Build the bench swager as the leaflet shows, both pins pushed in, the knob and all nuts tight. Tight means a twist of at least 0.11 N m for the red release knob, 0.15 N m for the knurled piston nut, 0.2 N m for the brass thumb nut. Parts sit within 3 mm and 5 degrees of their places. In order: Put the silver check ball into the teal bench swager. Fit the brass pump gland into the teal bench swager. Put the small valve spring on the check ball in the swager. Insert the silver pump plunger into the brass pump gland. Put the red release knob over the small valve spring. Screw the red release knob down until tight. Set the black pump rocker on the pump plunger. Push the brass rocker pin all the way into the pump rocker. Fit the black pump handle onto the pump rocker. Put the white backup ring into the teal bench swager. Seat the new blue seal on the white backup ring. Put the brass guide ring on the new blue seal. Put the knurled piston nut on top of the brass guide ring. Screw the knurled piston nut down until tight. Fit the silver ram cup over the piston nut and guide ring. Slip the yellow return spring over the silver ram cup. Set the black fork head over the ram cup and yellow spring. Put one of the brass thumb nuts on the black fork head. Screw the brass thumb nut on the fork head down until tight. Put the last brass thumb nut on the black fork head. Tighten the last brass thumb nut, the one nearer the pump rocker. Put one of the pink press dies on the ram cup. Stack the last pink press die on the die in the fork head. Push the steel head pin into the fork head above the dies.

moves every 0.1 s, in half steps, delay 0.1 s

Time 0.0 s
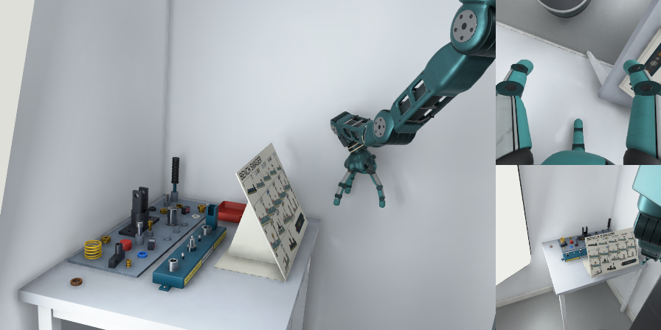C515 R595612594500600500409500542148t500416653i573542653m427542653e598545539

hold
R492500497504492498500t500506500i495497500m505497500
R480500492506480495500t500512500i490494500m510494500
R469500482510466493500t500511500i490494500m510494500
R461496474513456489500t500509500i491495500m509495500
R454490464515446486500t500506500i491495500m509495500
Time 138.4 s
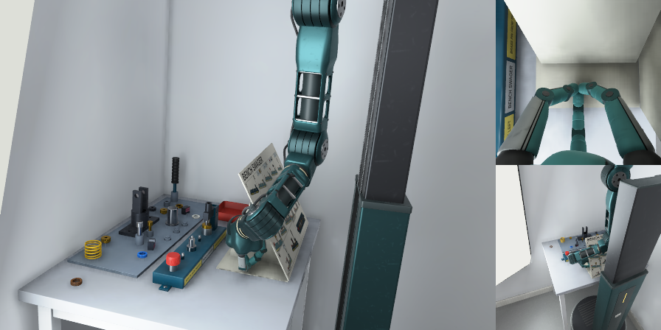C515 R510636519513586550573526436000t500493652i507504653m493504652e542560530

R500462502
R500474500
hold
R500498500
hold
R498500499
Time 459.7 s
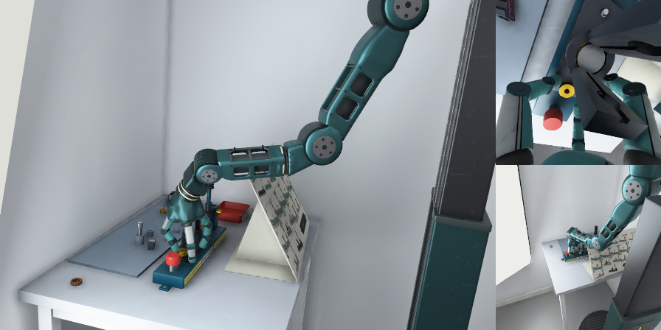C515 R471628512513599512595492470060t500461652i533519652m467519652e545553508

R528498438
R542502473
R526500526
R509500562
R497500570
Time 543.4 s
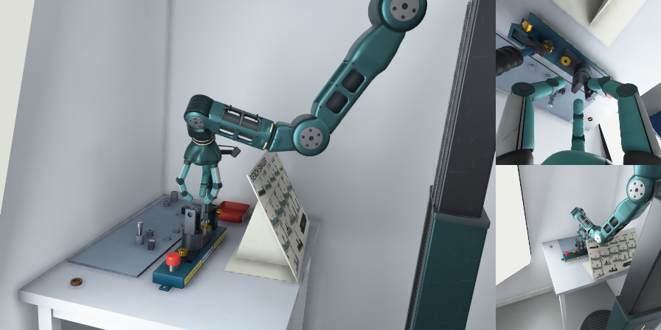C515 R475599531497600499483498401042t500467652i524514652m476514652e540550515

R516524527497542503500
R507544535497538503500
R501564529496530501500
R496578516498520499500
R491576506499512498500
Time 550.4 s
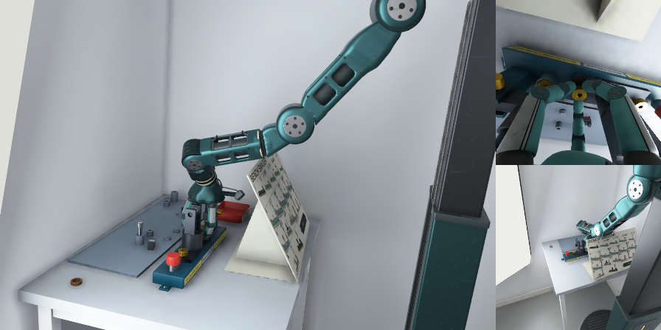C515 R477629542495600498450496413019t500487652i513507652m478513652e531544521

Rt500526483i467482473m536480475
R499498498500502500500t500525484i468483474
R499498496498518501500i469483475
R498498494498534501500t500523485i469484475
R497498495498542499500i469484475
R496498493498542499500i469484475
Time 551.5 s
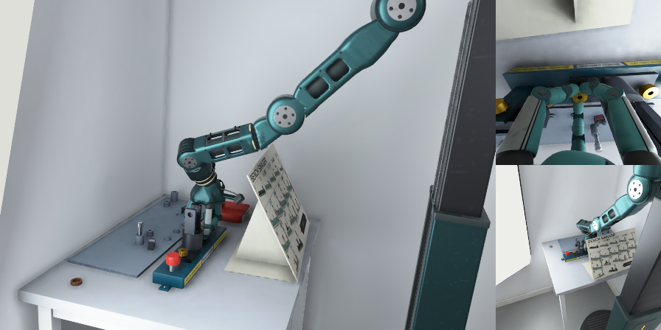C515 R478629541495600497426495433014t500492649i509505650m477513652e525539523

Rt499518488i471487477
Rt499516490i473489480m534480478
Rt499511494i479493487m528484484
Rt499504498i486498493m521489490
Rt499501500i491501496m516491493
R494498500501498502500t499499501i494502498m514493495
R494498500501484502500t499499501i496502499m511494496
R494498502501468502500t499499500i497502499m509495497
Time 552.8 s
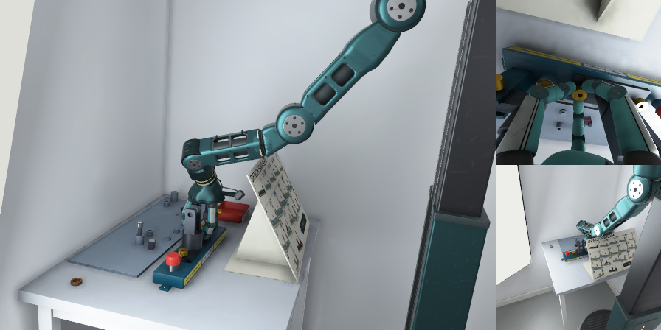C515 R477629542495600498450496414021t500486652i514508652m477513652e531544521

Ri498500499
R499500498t500503499i495499498m506496498
Rt500511495i485492492m517490492
Rt500520489i473486482m529484483
Rt500525484i467482474m536480475
R499498498498502501500i468483475
R499498496498518501500i469483475
R498498494498534499500i469484475
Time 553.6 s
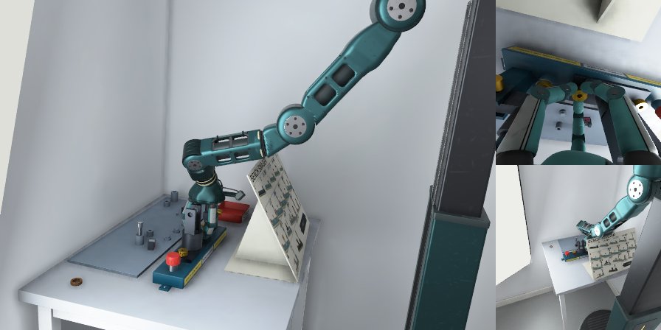C515 R477629542495600498449495414017t500489651i511507651m478513652e532545521

R497498495498542499500i469484475
R496498493498542499500t500522486i469484476m536479475
R495496495500528500500i470485476m536480475
R493496498500512500500t500519488i471485477
Ri472486477
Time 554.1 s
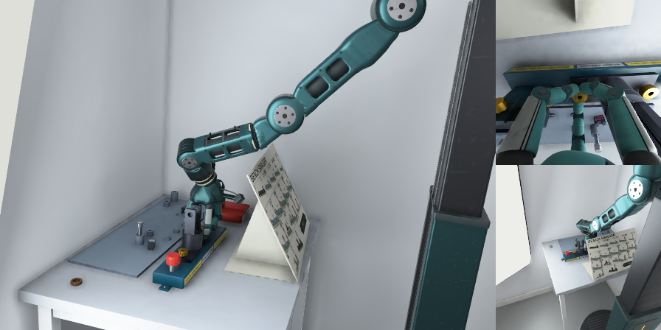C515 R478629541496600498426496432014t500492649i509505650m477513652e525539523

Ri471487477
R500500500500500500500t499518488i471487477
Rt499518488i471487477
Rt499518488i471487477
Rt499518489i471488478
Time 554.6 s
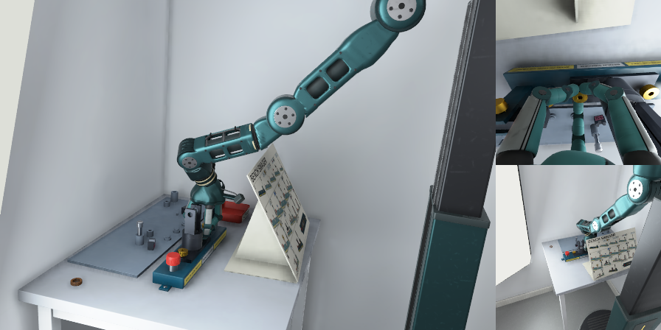C515 R478629541496600498427495432014t500492649i509505650m477514652e525539523

R500500500500500500500t499518489i471488478m537479474
Rt499517489i471488478
Rt499517489i470489478
Rt499517489i470489478
R500500500500500500500t499517489i470489478m538479474
Rt499517490i470489478m538479474
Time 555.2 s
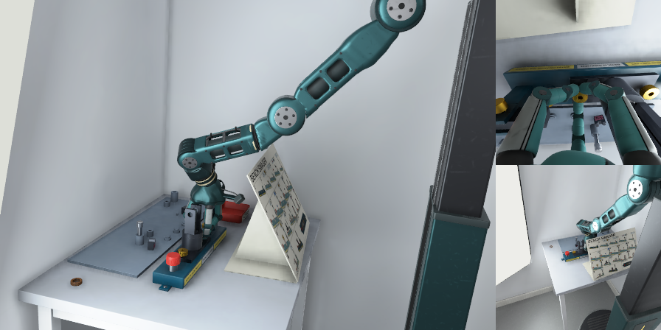C515 R478629541495600498427495432014t500493649i509505650m477514652e526540523

Rt499517490i470489478
Rt499516489i470490478m538479473
Rt498516489i470490478m538479473
Rt499509494i483493489m523487488
Rt500501500i498499500m503499500
Rt500499500i501500500m499500500
Rt500499500i501501500m499500500
Rt500498499i501501499m499500499
Rt500498500i502501500m499501500
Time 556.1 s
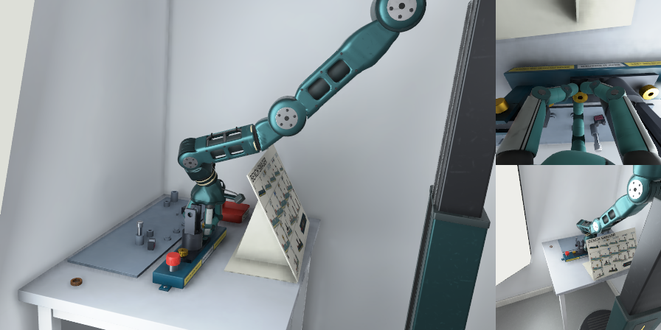C515 R478629541495600498427495432018t500491650i511506651m474515653e526540523

Rt500486501i510506500m494503499
Rt500481503i517510501m490506500
Rt500483502i516509501m493504500
Ri509505501m497501500
R500500500i502501501m502499500
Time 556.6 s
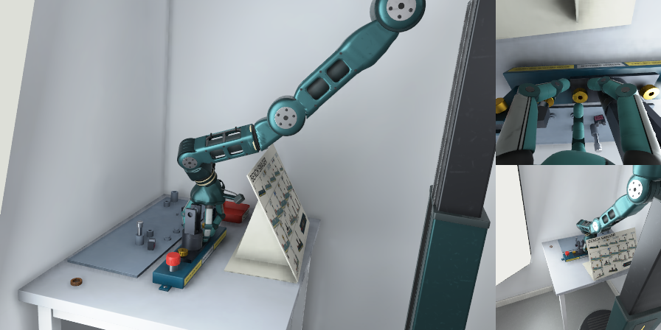C515 R478629541495600498427495432047t500473652i525514652m466519653e526540523

Rm503498500
Rt500499501m504498500
Rm504498500
Rt500499500m504498500
Rm503498500
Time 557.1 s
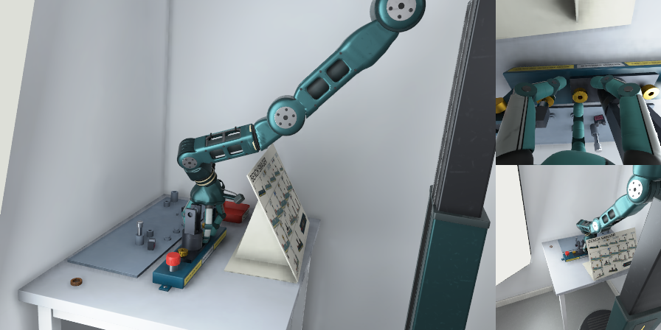C515 R478629541495600498427495432048t500469653i527516652m470517653e526540523

R498500501500488500500
R496498501501460502500
R494492502502450501500
R498484501502468501500
R498478501
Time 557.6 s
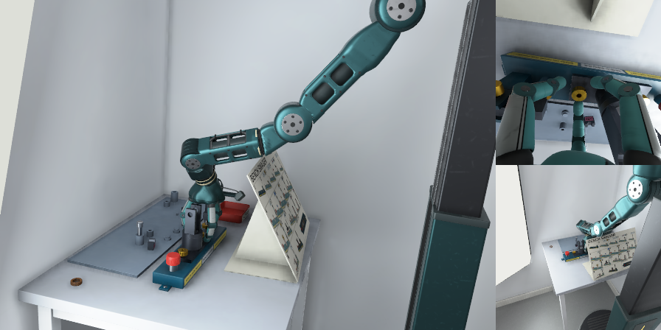C515 R477628541495600498446495416046t500468652i527516652m473516652e530543521

R500478500500498500500
R498480501
hold
hold
hold
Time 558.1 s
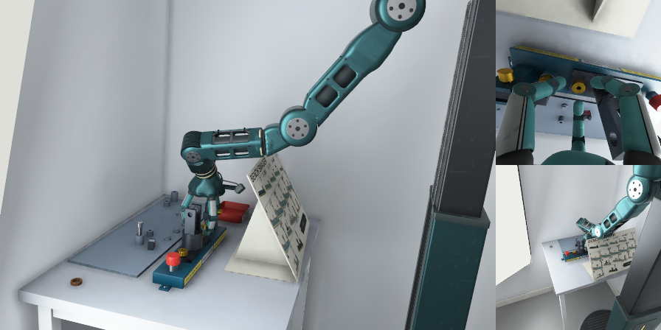C515 R477624541495600498447496415046t500468652i527516652m473516652e533546521

R503480497t500495500i505503500m495503500
R504460493501496502500t500489500i510506500m491505500
R506444490499494502500t500485500i514508500m486508500
R506438492499492502500t500483500i515509500m485509500
R506434490499490502500t500482500i516509500m484509500
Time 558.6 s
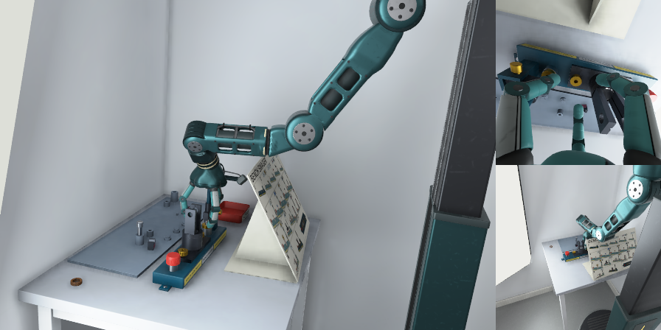C515 R478615540494600497450494414071t500456652i538522653m463522653e537548520

R503434487499486502500t500482500i516509500m484509500
R501442479499478502500t500482500i516509500m483510500
R499452471501470502500t500485500i514508500m486508500
R494470469502466499500
R489486474501464498500
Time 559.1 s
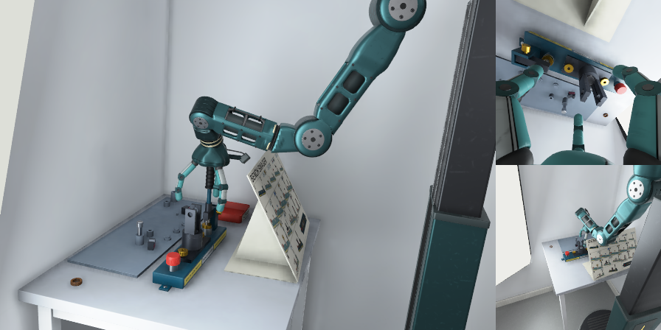C515 R478600535492600496467493406125t500429653i561535653m439535653e542551518

R483494484501464496500
R481498493501462496500
R480500501501462498500
R481502505501462498500
R479502508501464498500
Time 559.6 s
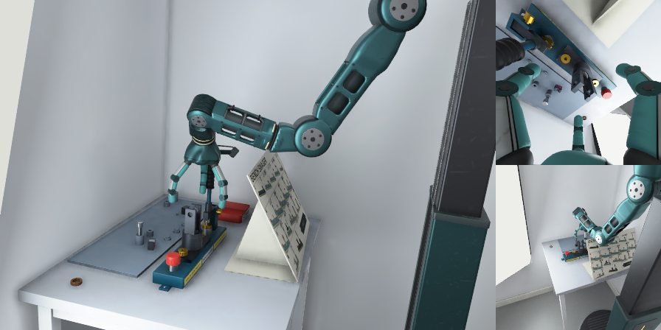C515 R474599532497600495500495400129t500427653i563536653m437536653e541550516

R479502508501464496500
R478502510501462496500
R478504510501462496500
R478506510501464498500
R478508512501464498500
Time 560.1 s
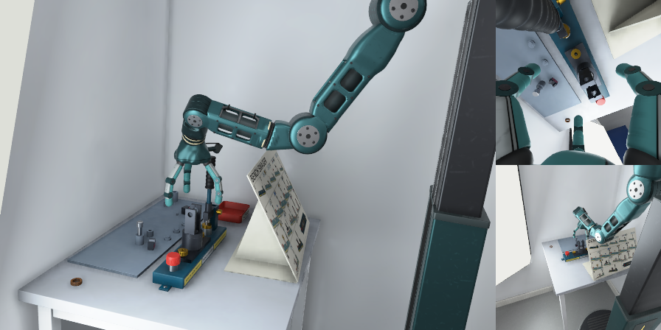C515 R469600534503600496533495406129t500427653i563536653m437536653e538549517

R478512512499462498500
R480516512499462498500
R482528511496464501500
R485542512493464506500
R487556514492466508500
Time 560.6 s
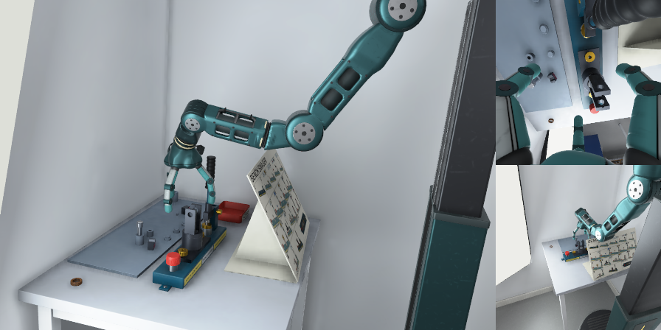C515 R463605537506600496562494422129t500427653i563536653m437536653e537548519

R491562513490468511500
R493566512491474513500
R494566510493480512500
R495558505498488509500
R499544502499494504500
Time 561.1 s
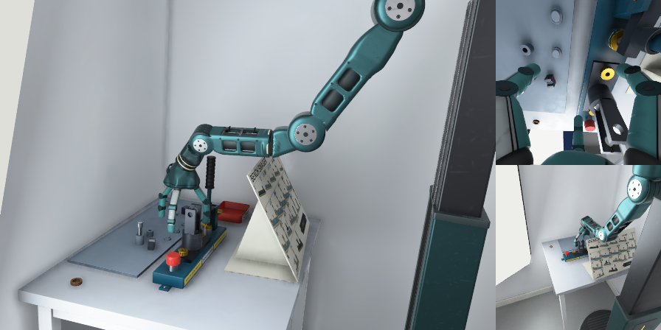C515 R461621540499599490579495439129t500427653i563536653m437536653e539549523

R500524500
R500508500
hold
hold
R491504505
R483510505
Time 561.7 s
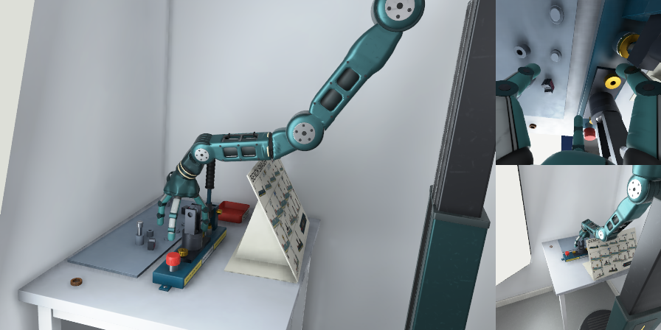C515 R461626540498599490580496440130t500427653i563536653m437536653e538549524

R471508501
R471504491
R493498473
R525500460
R549500458
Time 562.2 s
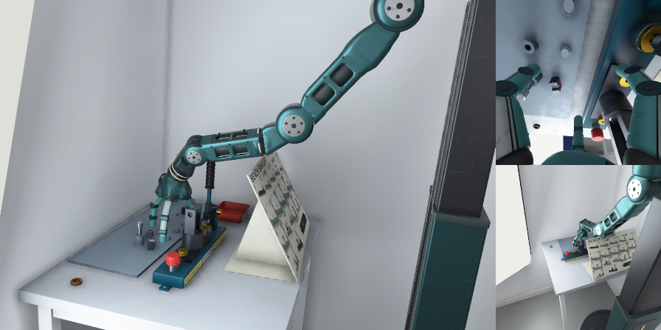C515 R456627538498599490580496441129t500427653i563536653m437536653e532544524

R560504461498504499500i502501499
R553506490i506503498
R534506518i509505497
R492506517i514508497
R449500501
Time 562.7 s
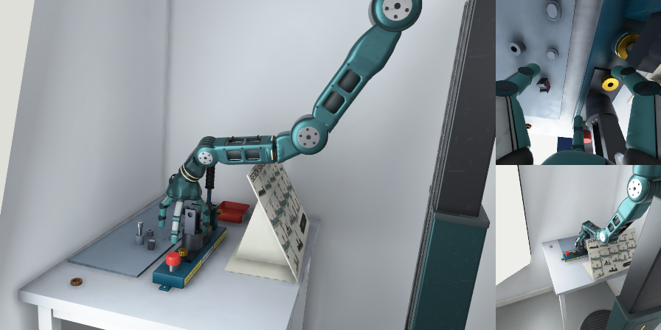C515 R463627540497599490582497443128t500427653i561535653m437536653e542551523

R460500484i502501500
R505504472i498499501
R542504464i495497502
R559502464i494496502
R552506492i495497501
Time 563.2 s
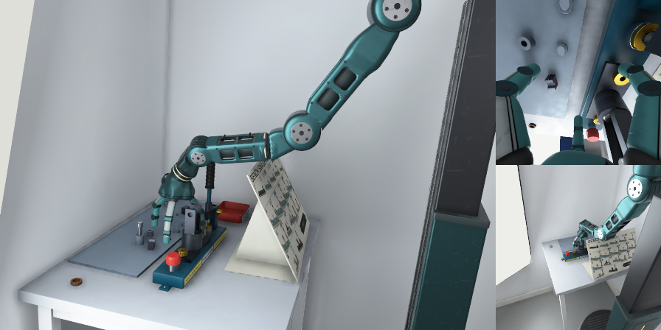C515 R458626538496600492582499443130t500426652i564537652m437536653e537548522

R532512525
R464500537i498499500
R434502516i501501500
R457502485
R509502464
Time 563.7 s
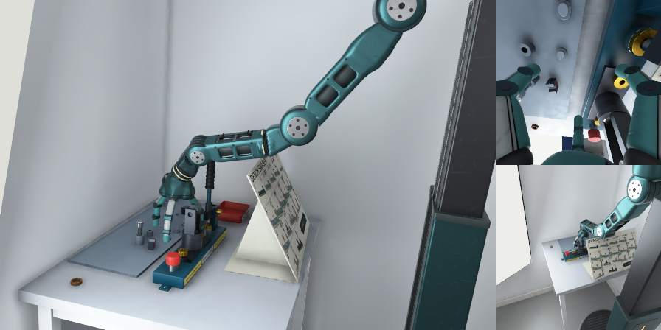C515 R456627539497599490580496440129t500427653i562536653m437536653e534546524

R550500455
R562500461
R554504492i506503498
R534506520i511507497
R494506516i517510496
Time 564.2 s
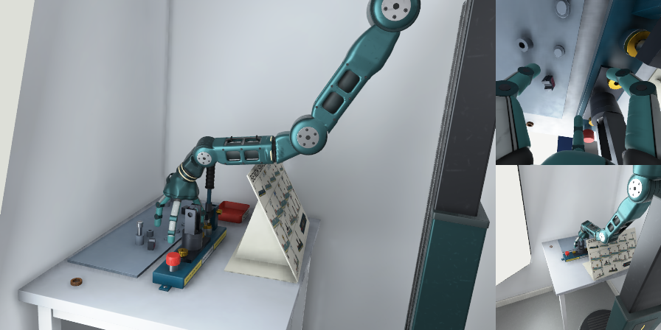C515 R461627539496599491583499444122t500427653i554531654m437536653e542551522

R446496500i508505498
R462500481i501500500
R505504472
R544504463i495497501
R561502463
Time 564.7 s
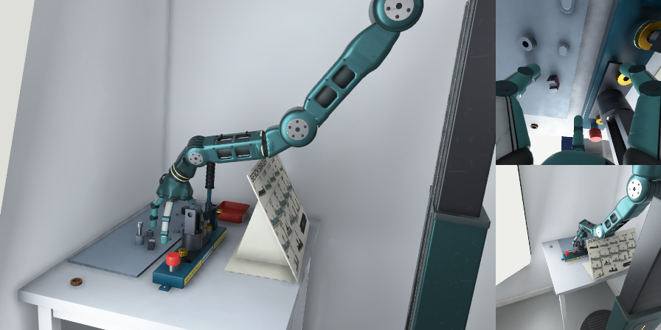C515 R457627537497600492581497442132t500426652i567538652m437536653e535546522

R554506492i497498501
R536514527
R501504543
R495502528i501500500
hold
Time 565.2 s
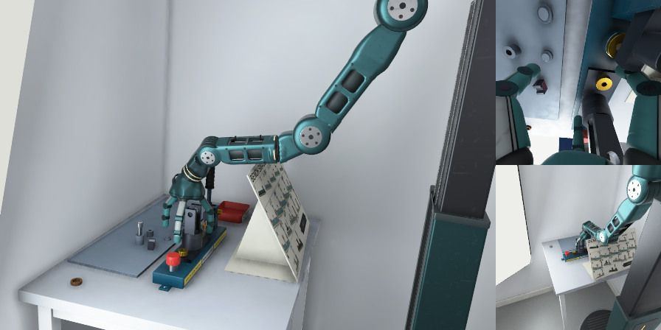C515 R464627540497600491580496441129t500426653i562536653m437536653e542550523

hold
hold
hold
R501498496
R499500498
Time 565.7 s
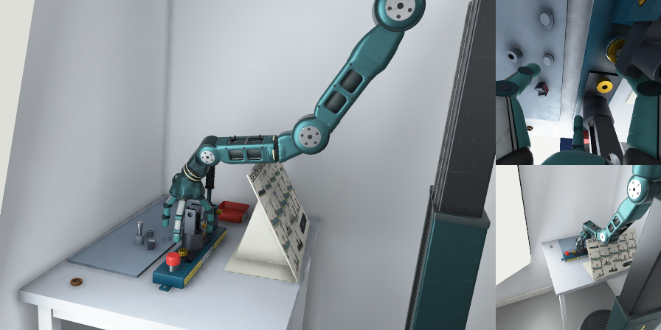C515 R464627541497599490580496440130t500427653i563536652m437536653e542550524

R500500500
hold
hold
R497500497
R465500493
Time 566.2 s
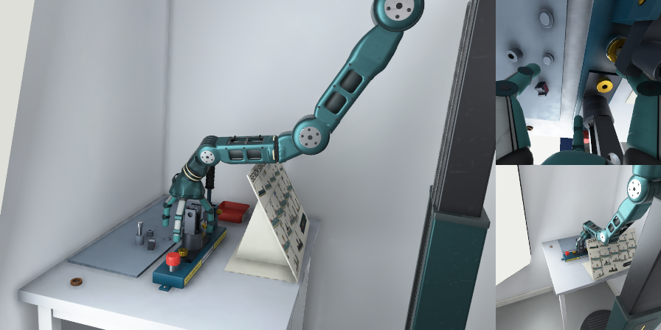C515 R464627541497599490580496440130t500427653i563536652m437536653e542551523

R437500488
R458498476
R509500462
R547502458
R561502459
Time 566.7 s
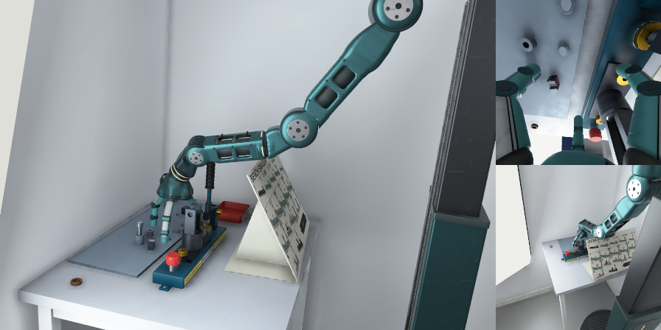C515 R457626538497600492581498442129t500427653i563536653m437536653e535547522

R555506489
R533510516i506504499
R490512515i510506499
R439500504i504502499
R459500486
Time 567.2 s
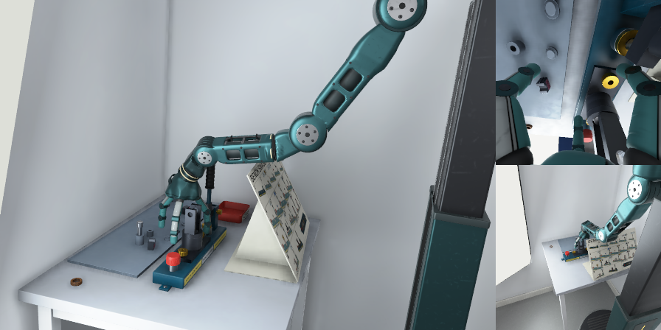C515 R460627538497600491581497441130t500427653i564537653m437536653e540549523

R504502470i496498501
R545502461i494497502
R562502461i493496502
R553506490
R518510537i495497502
